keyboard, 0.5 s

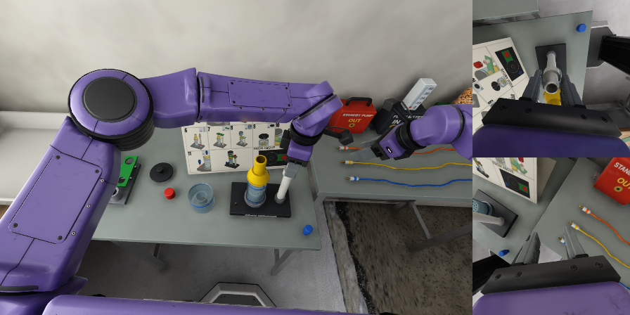R 369 486 384, -29 88 37, 76 -2 65, 48. L 151 472 319, 0 100 0, -33 0 -94, 38. Base. Head 3 53. Camera 690, 0 80 60, 100 0 0

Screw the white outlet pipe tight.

L> q58
